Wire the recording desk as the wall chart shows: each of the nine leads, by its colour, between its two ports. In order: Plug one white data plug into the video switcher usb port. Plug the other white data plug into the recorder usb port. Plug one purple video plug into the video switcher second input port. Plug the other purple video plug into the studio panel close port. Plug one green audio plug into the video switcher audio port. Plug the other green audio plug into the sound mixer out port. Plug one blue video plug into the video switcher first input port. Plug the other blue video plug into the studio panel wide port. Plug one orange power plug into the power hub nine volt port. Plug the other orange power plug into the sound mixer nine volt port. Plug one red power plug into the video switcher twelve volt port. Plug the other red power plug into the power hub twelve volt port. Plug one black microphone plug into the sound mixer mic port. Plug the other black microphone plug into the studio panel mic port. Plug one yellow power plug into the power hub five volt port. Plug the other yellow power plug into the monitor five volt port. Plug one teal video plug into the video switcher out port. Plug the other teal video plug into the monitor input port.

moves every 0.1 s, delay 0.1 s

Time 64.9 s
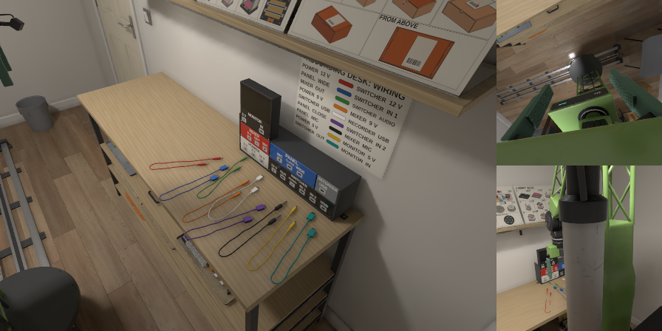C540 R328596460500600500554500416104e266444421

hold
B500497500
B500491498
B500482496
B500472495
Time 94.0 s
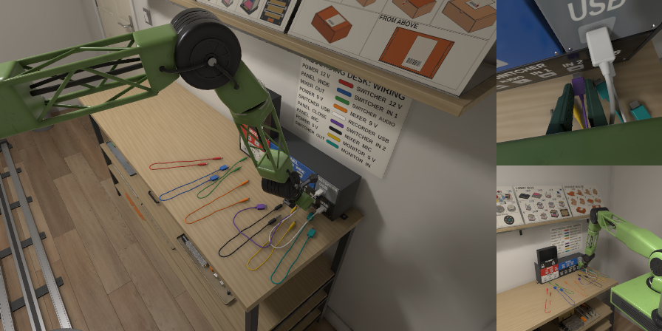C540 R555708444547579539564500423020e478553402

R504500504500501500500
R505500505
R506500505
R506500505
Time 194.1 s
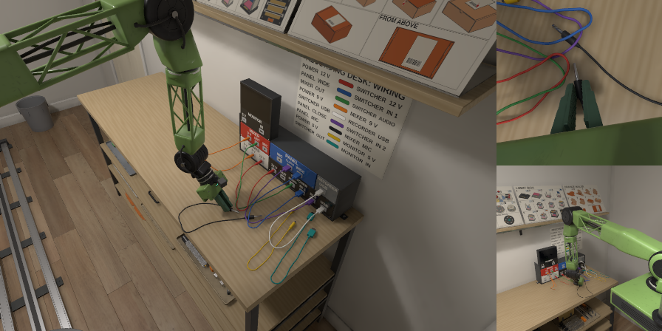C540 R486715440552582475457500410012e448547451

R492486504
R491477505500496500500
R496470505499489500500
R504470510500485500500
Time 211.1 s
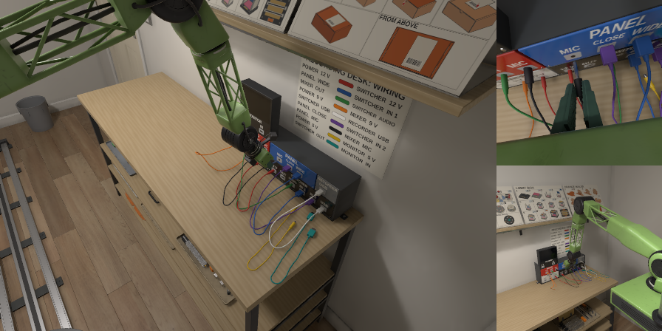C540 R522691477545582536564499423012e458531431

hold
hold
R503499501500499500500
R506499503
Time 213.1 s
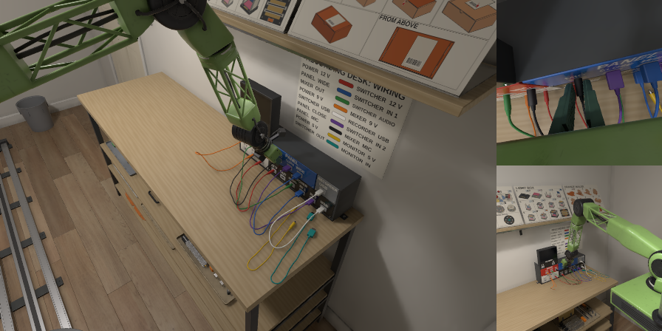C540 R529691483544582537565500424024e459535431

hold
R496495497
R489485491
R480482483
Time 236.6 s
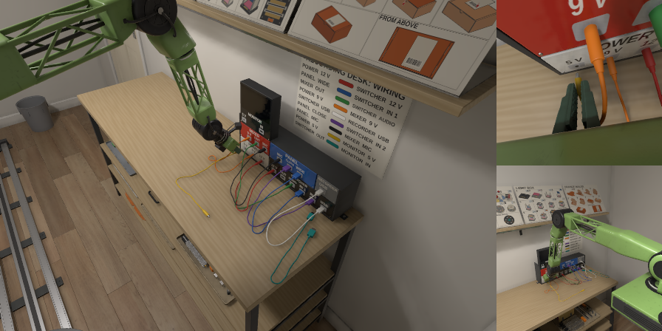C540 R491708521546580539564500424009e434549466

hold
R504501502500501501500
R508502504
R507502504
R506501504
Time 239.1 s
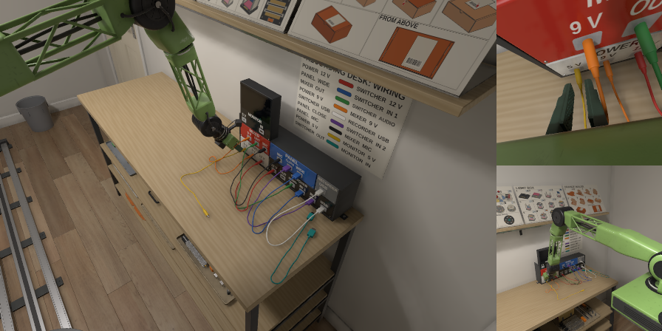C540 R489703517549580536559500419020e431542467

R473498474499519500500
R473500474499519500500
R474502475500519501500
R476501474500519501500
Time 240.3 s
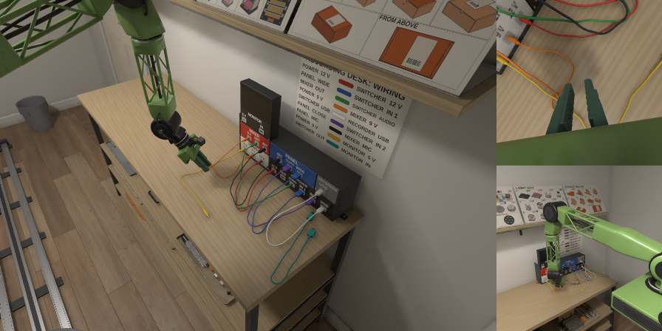C540 R463702479557581488478501402020e419536475

R497501466500519500500
R498501465499519500500
R500501464499518501500
R501501464500518501500
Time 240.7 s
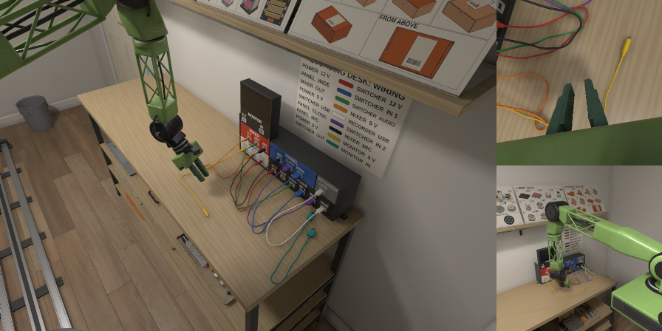C540 R462702465552581474454501411020e422536473

R501501463500519501500
R501500462500519501500
R501500462500518500500
R501504465499517500500
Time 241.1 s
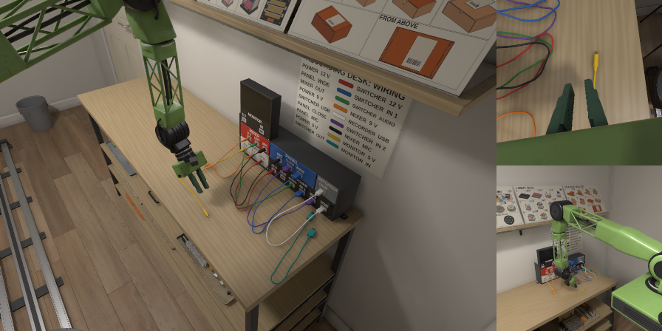C540 R462703447540582460429501430020e432535464

R502509472499515501500
R503510482500510501500
R501505492
R500500499500501500500
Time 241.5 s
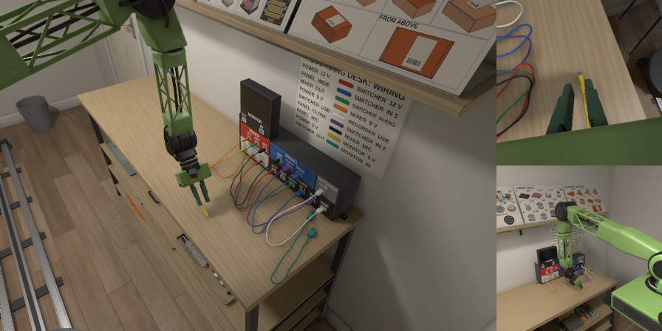C540 R463706436532582453417500444020e437539460

hold
hold
R502506498500501499500
R503511495499502499500
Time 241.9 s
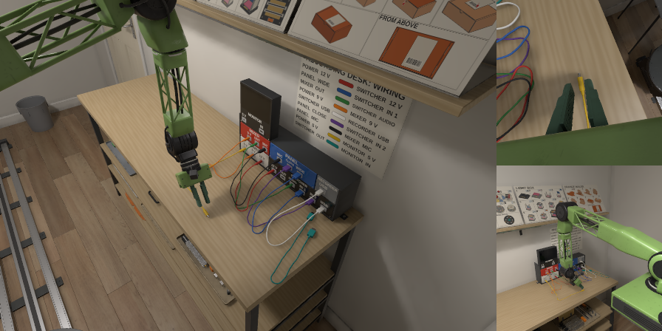C540 R464706436532582452416500445020e438540460

R503514495
R502513495499501500500
R501512497
R501511500
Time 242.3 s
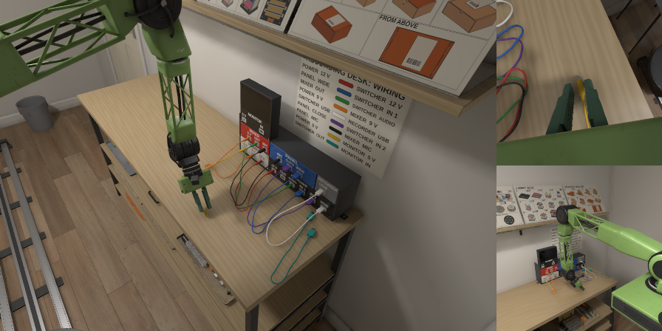C540 R465712434531581450415500447020e440546460

R500507500
R500503500
R500501500
R500501500500500500480
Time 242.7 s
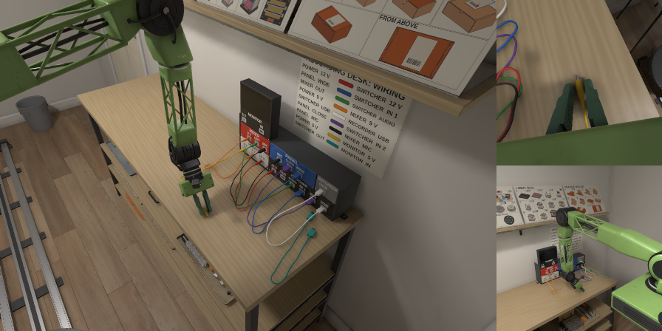C540 R465715434531581450415500447020e440548460

hold
R500500500
hold
hold
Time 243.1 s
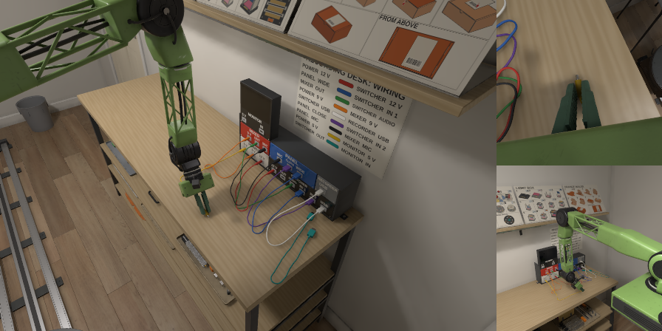C540 R465715434531581450415500447009e440548460

hold
R500498501
R502488506500496500500
R505477513500492500500
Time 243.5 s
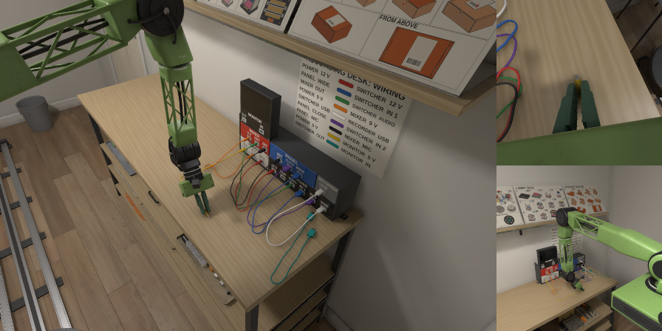C540 R465714434531581451416500446009e439546460

R508476523500487500500
R511481531500483500500
R512484534500482500500
R512485533500482500500
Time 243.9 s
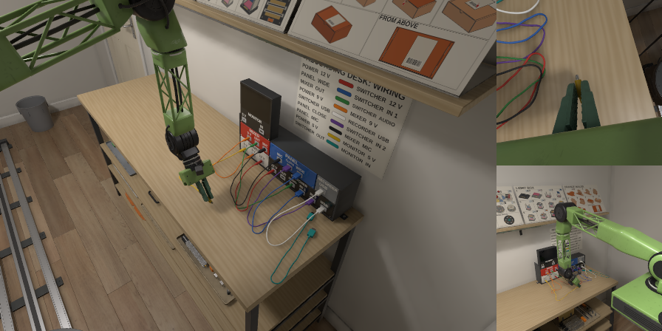C540 R469704445541581458429499429009e433537463

R511486532500482500500
R511487532500481500500
R511487532501481500500
R510487531501482500500
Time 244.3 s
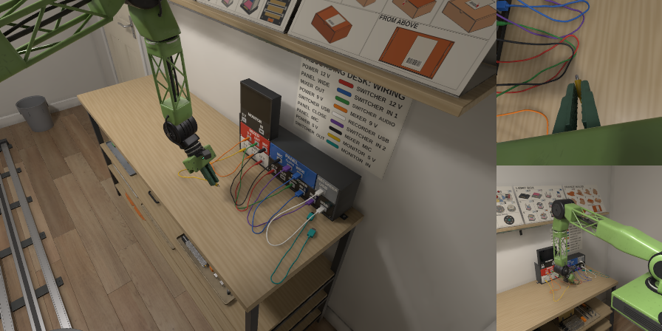C540 R474698460551581471452499412009e429531465

R509487531500482500500
R509487531500481500500
R509487530501481500500
R509487530501482500500
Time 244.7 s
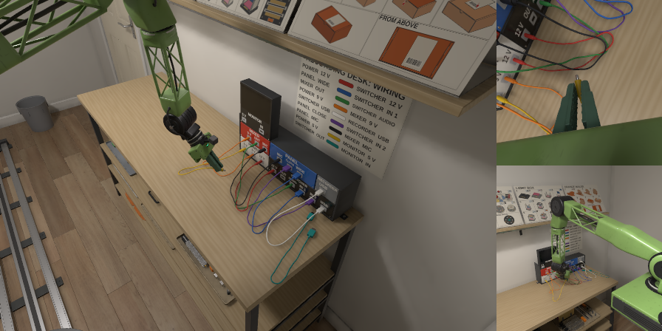C540 R477693472556581485475499403009e427528465

R509487531500482500500
R508488531500481500500
R508488531501481500500
R508487531501482500500
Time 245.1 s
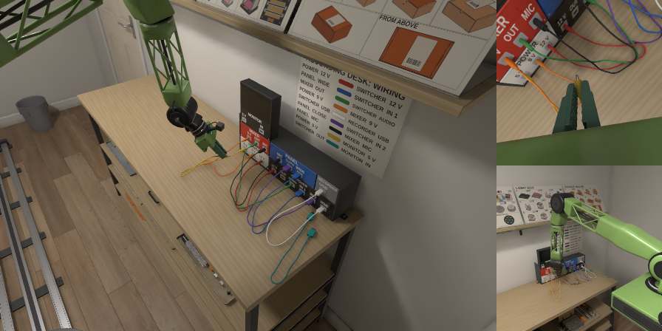C540 R481687488558581504507499400009e426522464

R508486531500482500500
R508486532500481500500
R508486533501481501500
R508486533501482501500
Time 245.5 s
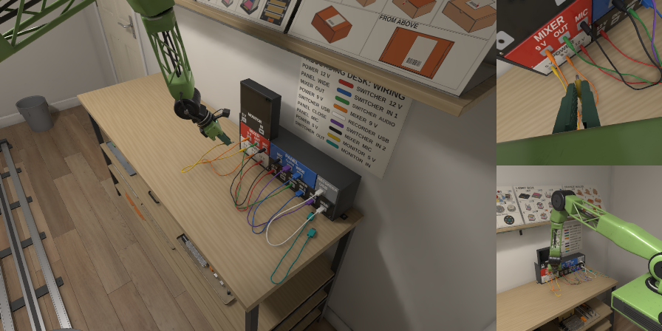C540 R484681502554582520535499406009e426519462

R508485535500482500500
R509485536500482500500
R511488532501486500500
R513492525501491500500
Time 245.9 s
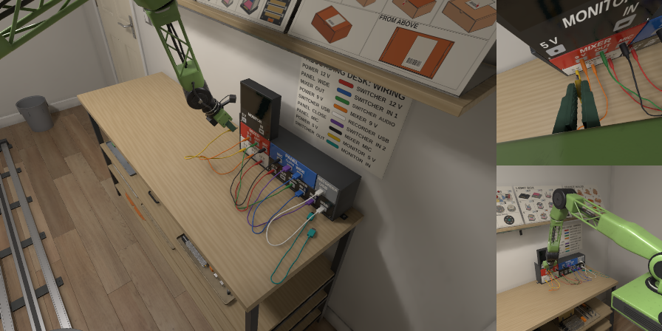C540 R488674518547582533559499419009e426517461

R508496514500495500500
R503498505
hold
hold
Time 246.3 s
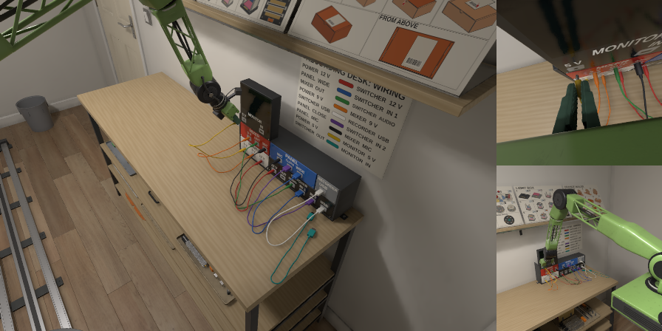C540 R491672523545582536564499423009e427518461

R502501502
R505501504500501500500
R506500505
R506500505
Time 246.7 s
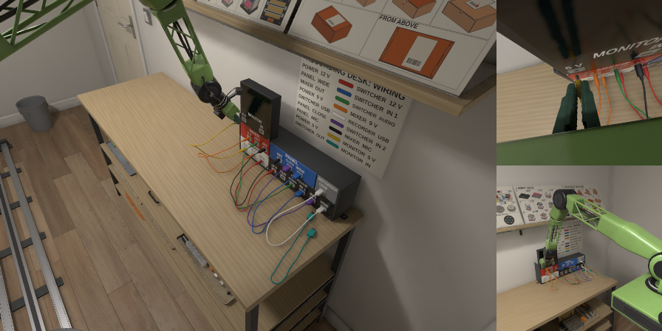C540 R492673524545582536563499423009e427519461

R505500504
R506500506
R507500506501500500500
R507500506
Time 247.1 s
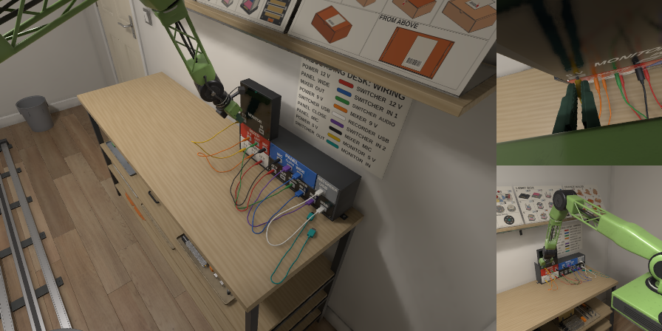C540 R494673525545582535563499422009e428520461

R506500506
hold
R500500501
R498500499
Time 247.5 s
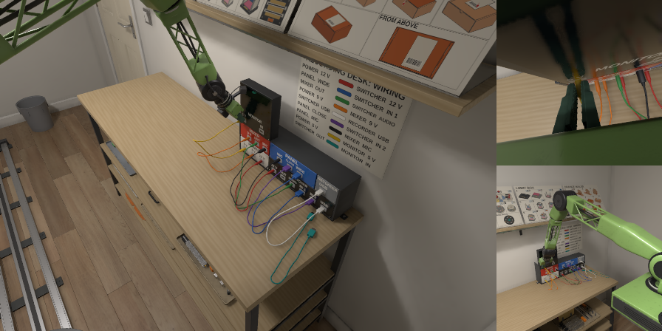C540 R495673526545582536563500422009e428520461

R497500499
hold
hold
R497500499500500501511
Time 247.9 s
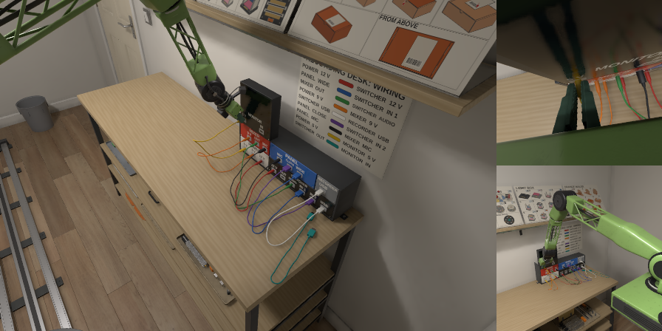C540 R495673526545581536563500422009e428520461

hold
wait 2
R498500499
hold
R499495495
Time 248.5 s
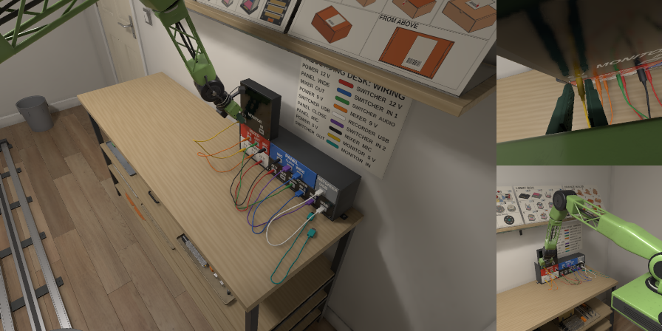C540 R494673526545582536563500422020e428520461

R495484488
R498481477
R507488464
R514498456499499500500
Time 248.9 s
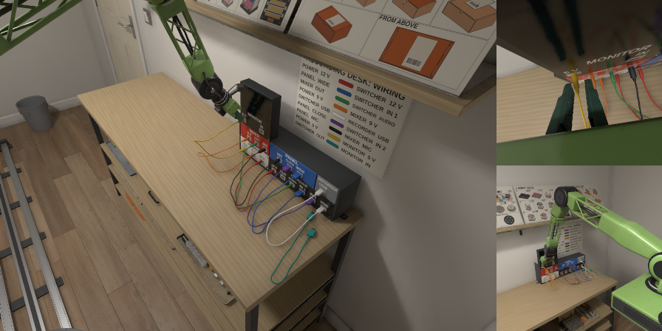C540 R493667518545582536563500422020e429512455

R517502454500497500500
R518505454500497500500
R518509454500498500500
R517513454500497500531
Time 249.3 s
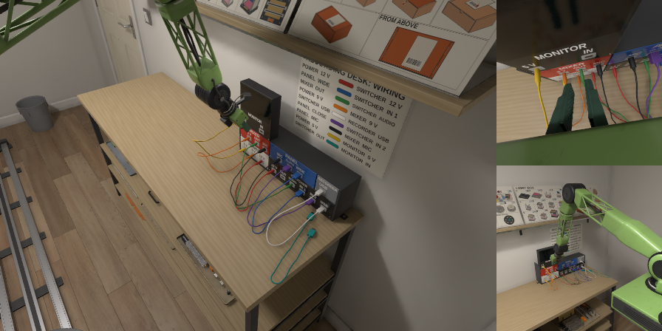C540 R502668497544582538566499425020e440510442

R517514455501497500500
R514511466501498500500
R506505485
R500501498
